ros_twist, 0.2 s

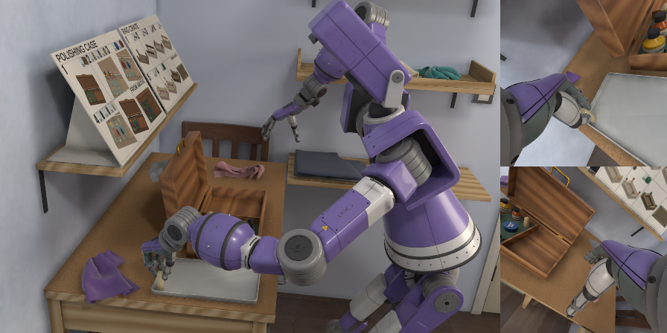R 310 -454 232, 0 0 -100, 100 0 0, 96, tips 15 -12 123, 21 106 124, 4 106 125, -13 107 122. L 614 161 57, 0 0 -100, -79 62 -1, 9, tips 15 -34 124, 24 -55 126, 6 -61 125, -10 -41 58. Base. Camera 367 1209 826, 3 -92 -39, -100 -5 5

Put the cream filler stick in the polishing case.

right_twist: {linear: {x: 0.000, y: 0.000, z: 0.000}, angular: {x: 0.00, y: 0.00, z: 0.00}}
right_gripper: {position: 0.096}
right_thumb: {thumb_x: 0.000, thumb_y: 0.000, thumb_z: 0.000}
right_index: {index_x: 0.000, index_y: 0.000, index_z: 0.000}
right_middle: {middle_x: 0.000, middle_y: 0.000, middle_z: 0.000}
right_ring: {ring_x: 0.000, ring_y: 0.000, ring_z: 0.000}
left_twist: {linear: {x: -0.001, y: -0.001, z: 0.049}, angular: {x: 0.00, y: 0.00, z: 0.00}}
left_gripper: {position: 0.000}
left_thumb: {thumb_x: 0.000, thumb_y: 0.000, thumb_z: 0.000}
left_index: {index_x: 0.000, index_y: 0.000, index_z: 0.000}
left_middle: {middle_x: 0.000, middle_y: 0.000, middle_z: 0.000}
left_ring: {ring_x: 0.000, ring_y: 0.000, ring_z: 0.000}
cmd_vel: {linear: {x: 0.000, y: 0.000}, angular: {z: 0.00}}
